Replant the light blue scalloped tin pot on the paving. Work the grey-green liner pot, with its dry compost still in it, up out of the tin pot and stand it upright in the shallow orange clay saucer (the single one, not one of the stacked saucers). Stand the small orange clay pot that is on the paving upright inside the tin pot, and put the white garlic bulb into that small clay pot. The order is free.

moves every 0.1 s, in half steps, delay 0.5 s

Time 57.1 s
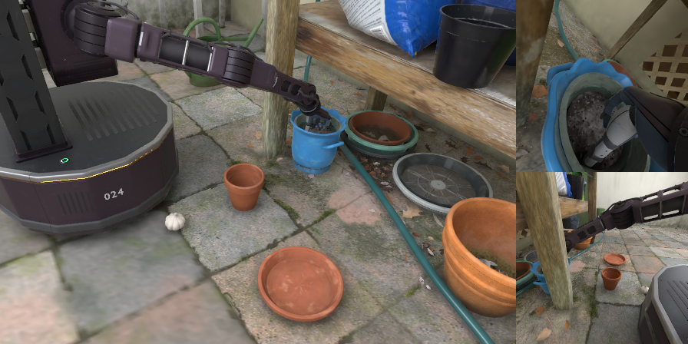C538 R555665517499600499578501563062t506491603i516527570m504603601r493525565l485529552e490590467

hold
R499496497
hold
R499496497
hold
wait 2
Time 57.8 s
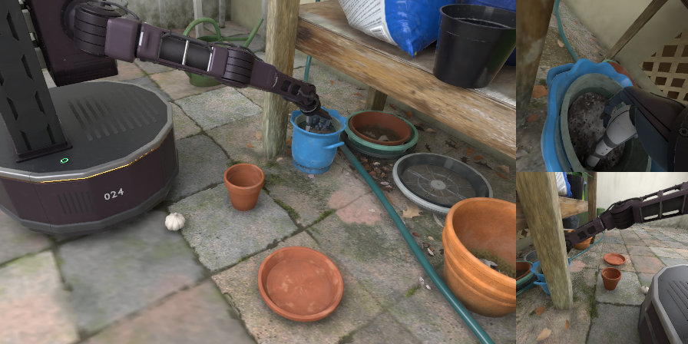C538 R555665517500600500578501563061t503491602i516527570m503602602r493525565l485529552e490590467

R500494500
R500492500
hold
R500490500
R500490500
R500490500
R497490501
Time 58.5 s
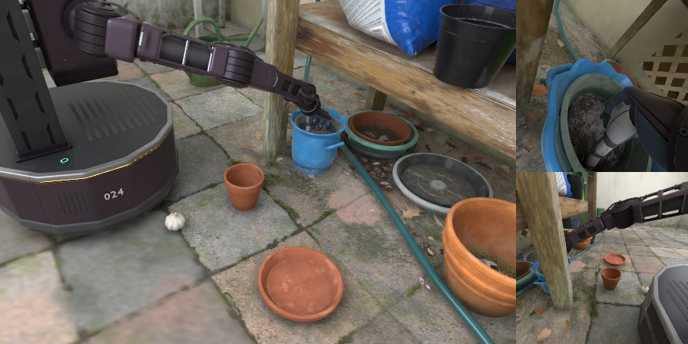C538 R555664516499600499578501563061t502490601i516527570m503602602r493525565l485529552e490589467

R499484502
R500482500
R500480500
R498478499
R499476502
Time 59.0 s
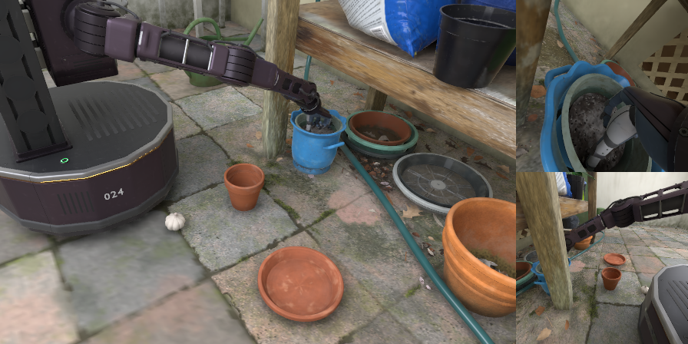C538 R555663516499600499578501563061t502490601i516527570m503602602r493525565l485529552e490588466

R500476500
R500482500
hold
hold
hold
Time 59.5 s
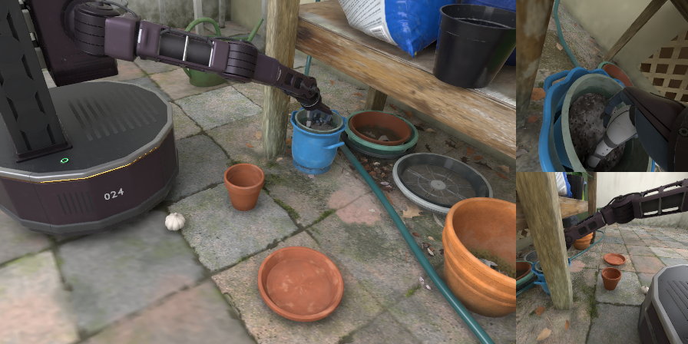C538 R555659516499600499578501563061t502490601i516527570m503602602r493525565l485529552e491585464

hold
R498484499502500497500
R497474501503500495500
R497460498503500492500
R495454497504500491500
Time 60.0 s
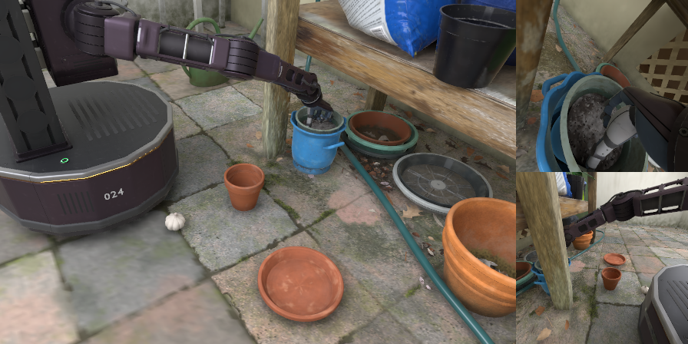C538 R555657516499600499578501563063t502489601i516527570m503603602r493525565l485529552e492583463

R492448494508500488500
R488448492508500488500
R486448493509500487500
R484448491509500487500
R484448491510500485500
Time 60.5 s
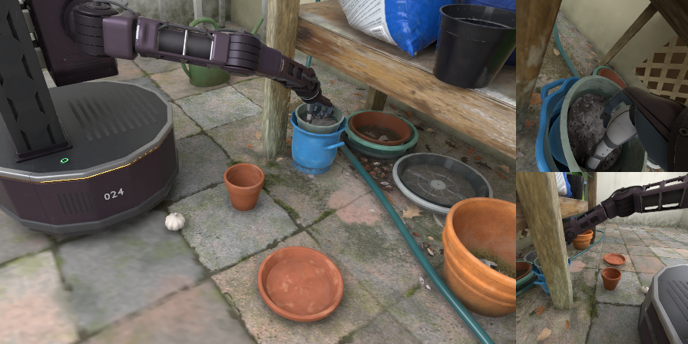C538 R555652516503600501578497563063t502489601i516527570m503602602r493525565l485529552e493579460

R485446490510500485500
R483448489510500485500
R482450488510500485500
R479452488510500485500
R479452485509500487500
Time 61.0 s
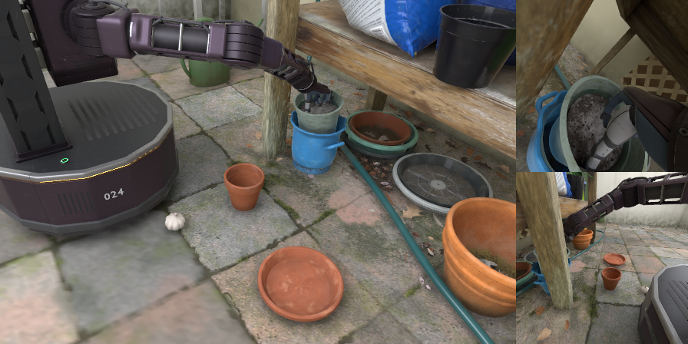C538 R552640515514599509577484562063t502489601i516527570m503602602r493525565l485529552e494570448

R475454483507500490500
R474458482505500493500
R469462481
R466466479
R463470477
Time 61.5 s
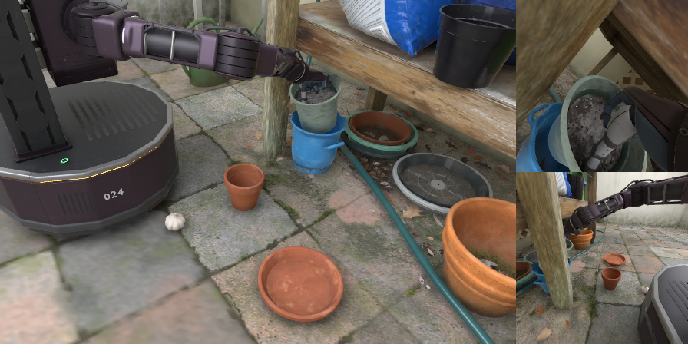C538 R547626512528594518573467559063t502488600i516527570m503602602r493525565l485529552e490570432

R461476476499500502500
R459478475498500503500
R459482472497498505500
R457492471493498510500
R455500470489500517500
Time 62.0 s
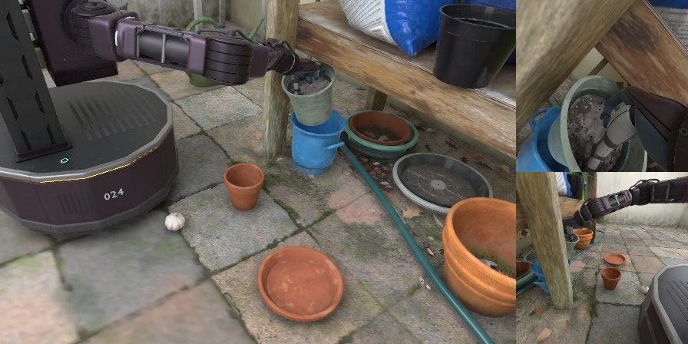C538 R541618507530593520573464559063t502488600i516527570m503602602r493525565l485529552e488568424

R454506461486504520500e483484476
R456510451486506520500e479486471
R469516435490514518500
R481522424493520514500
R495524419496524509500
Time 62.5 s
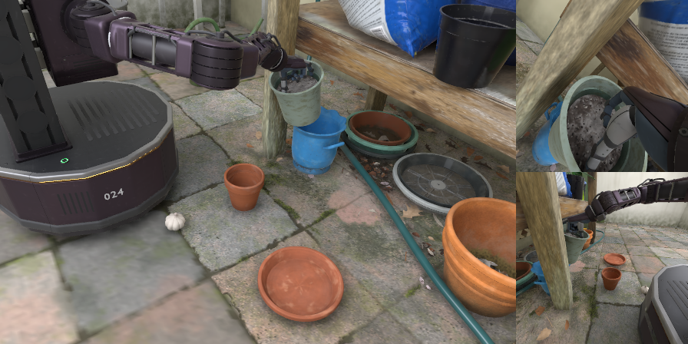C538 R530615500525595517574470560063t502488600i516527570m503602602r493525565l485529552e483566416

R504524420498524506500
R510524422499526504500
R511526420498528503500
R509526419499528502500
R509526419499526502500
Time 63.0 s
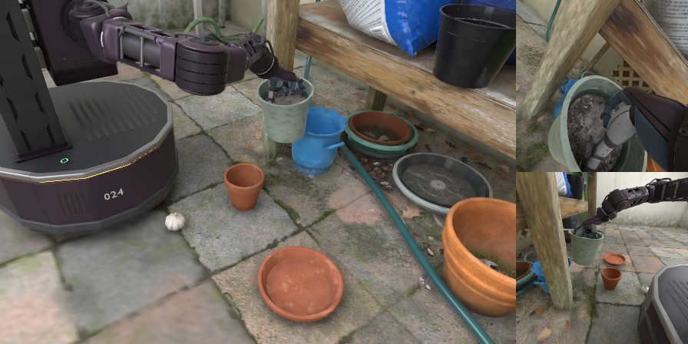C538 R522619484511599507584487553063t502488600i516527570m503602602r493525565l485529552e477565407

R509524419501526503500
R511524420499526504500
R511524420501528503500
R511526420499528502500e471508482
R509526419499526502500e472510484
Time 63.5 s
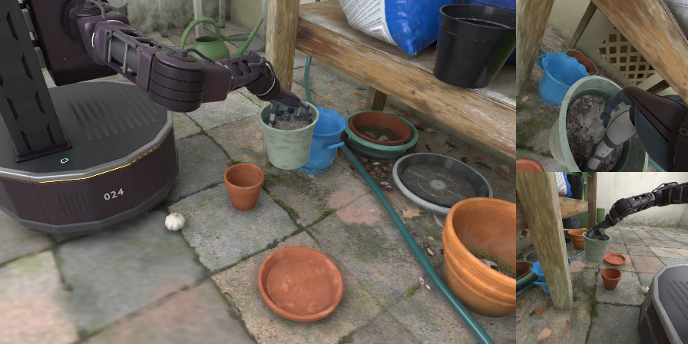C538 R524627462509600504595491530063t502488600i516527570m503602602r493525565l485529552e466568396

R509524419498526503500e476510486
R510522422499526504500
R511526420499528504500
R511526420499528502500
R509524419499526502500
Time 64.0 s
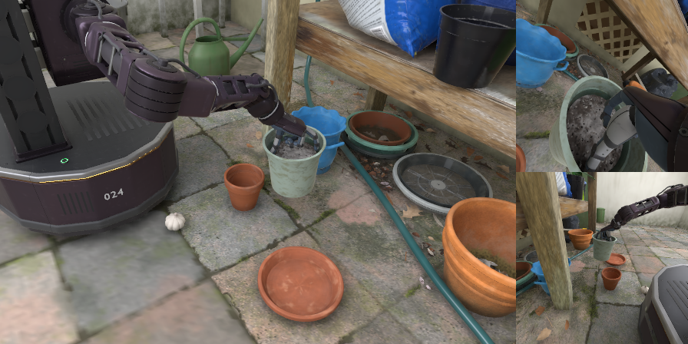C538 R527634443507600502599493509063t502488600i516527570m503602602r493525565l485529552e460569391

R509524419499526502500
R509524419501526503500
R510524422501528503500
R511526420498528503500
R510532422498526503500
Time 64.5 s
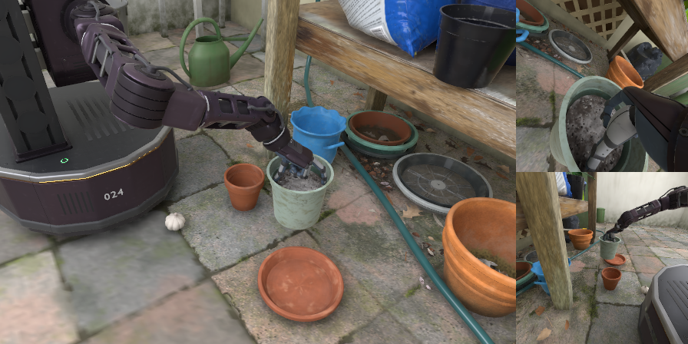C538 R529641423504600501599496486063t502488600i516527570m502602602r493525565l485529552e455570388

R509538426499524502500
R507550440499520502500
R508556457499514502500
R504556473499510502500
R500548486
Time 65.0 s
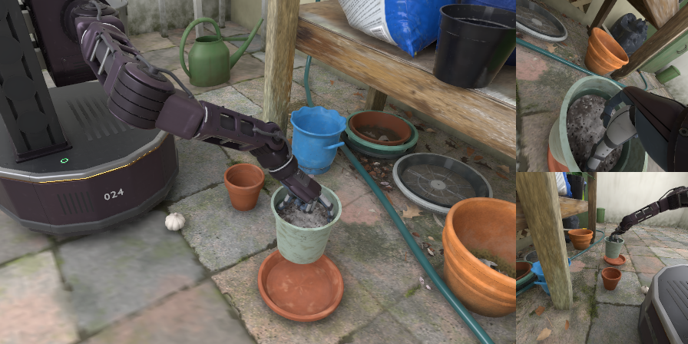C538 R532648402501600501593499463063t502488600i516527570m502602602r493525565l485529552e454570388

R501538496
R500526500
R500512500
R500502500
hold
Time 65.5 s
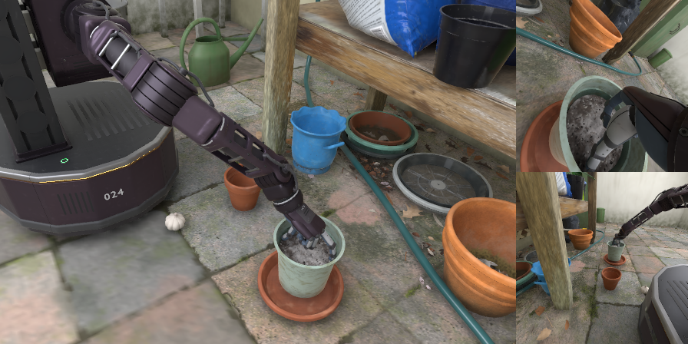C538 R533662390499600501587501450063t502488600i516527570m502602602r493525565l485529552e463572393

hold
Rt511507504i501506515m501486503r498508516l500499511
Rt511508504i502539535m501477503r497543536l497512533
Ri501551532r497553533l493540538
R499502502t504507502m500495501l492552524
Rt501505500i500521502m500496501r500517502l494539506
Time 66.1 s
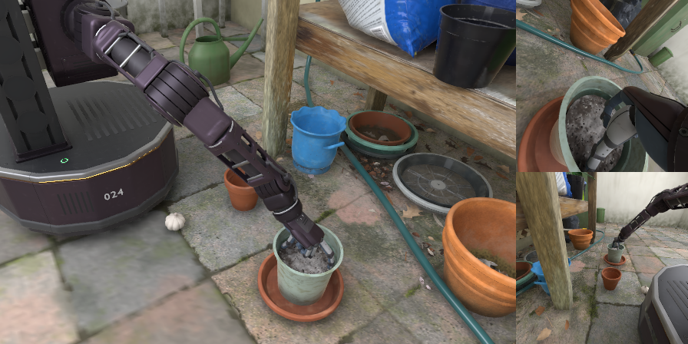C538 R533667390499600501587501450063t502488600i516527570m503602602r493525565l485529552e467574397

Ri500508499r500506500l499516498
Ri500502500m500495500r500502500l500505498
Rm500496500
hold
hold
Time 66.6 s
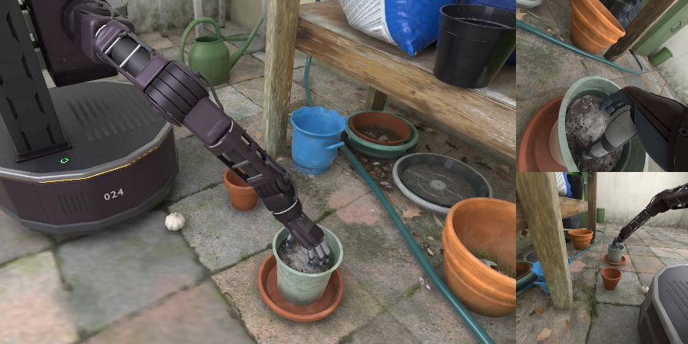C538 R533667390499600501587501450070t512497605i517575606m503583605r489576602l477570593e467574397

hold
hold
R500500500
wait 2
Rm500501500
Rt500499500i499501500m500497500r500499500
Rt500496500i498505500m500481493r500486498l500497501
Rt500492500i496508499m501463475r501463483l503473499
Rt500491499i496508498m502465462r502458463l506456482
Rm502480466r502472458l505462462
Rr501490474l502483463
Rm500499493l500499477
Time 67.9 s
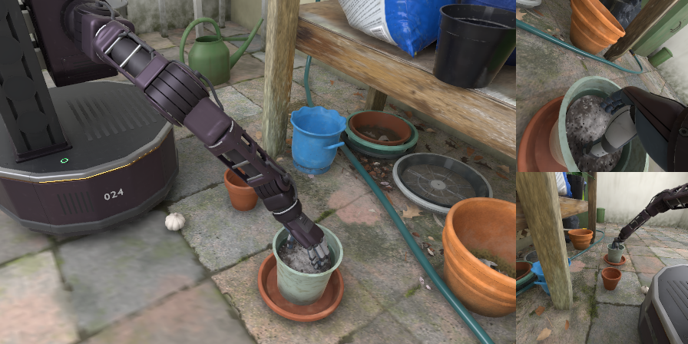C538 R533667390499600500587501450066t513500604i517579605m503577605r490579602l477578591e467574397

Rr500500498l500501494
Rr500500498l501500498
Rl500500498
Rr500500498
hold
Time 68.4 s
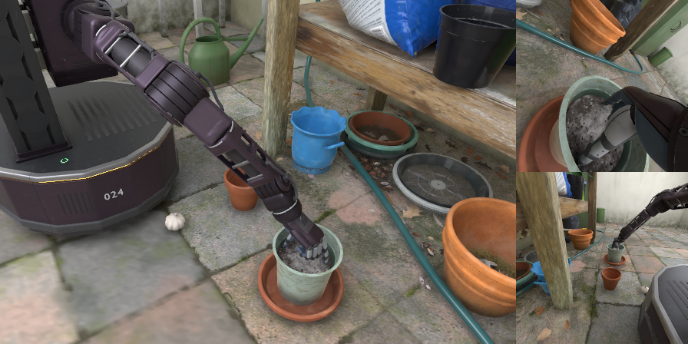C538 R533668390499600500587501450060t512490603i513589604m505537565r492534560l483531559e467574397

hold
Rr500500499
R502498501
R502490501e502492501
R500476500e502478501
R497462501e500464500
R497450501e497456498
R500442500e493452495
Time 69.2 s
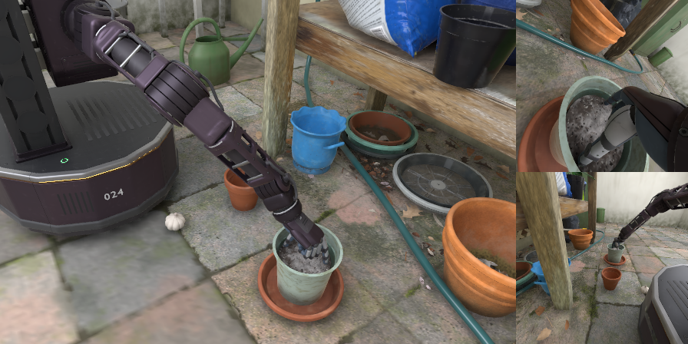C538 R533668390499600500587501450060t512490603i513589604m505537563r492533556l482532550e467574397

R500446500e498452499
R500452500e502454501
R500454500e503456502
R502452501e502456501
R499454502e502456501
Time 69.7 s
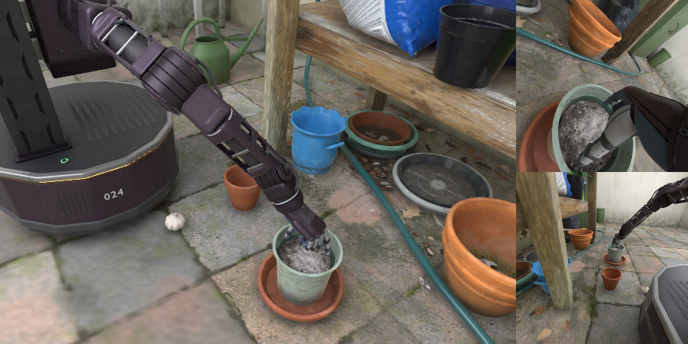C538 R533659390499600500587501450060t512490603i513589604m505537563r492533556l482532550e467568397

R499454502e502456501
R499458502e503458502
R500460500e503460502
R500460500e503462502
R500466500e505464506
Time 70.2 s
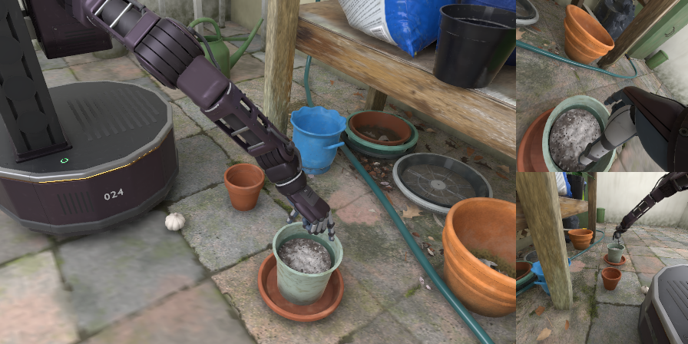C538 R533647390499600501587501450060t512490603i513589604m505537563r492533556l482532550e466556396

R499480502e510474510
hold
hold
hold
hold
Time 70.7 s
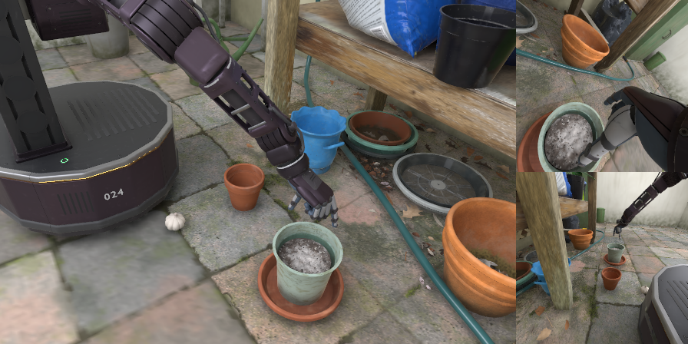C538 R533636390499600500587501450060t512490603i513589604m505537563r492533556l482532550e466545396

hold
hold
hold
hold
hold
hold
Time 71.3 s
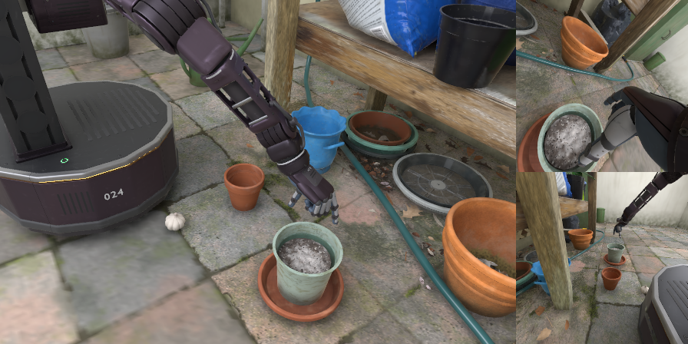C538 R533635390499600500587501450060t512490603i513589604m505537563r492533556l482532550e467541398

hold
Re496506499
hold
Re494508498
hold
Re494506498
hold
Re496506499
Re496506499
Re494508498
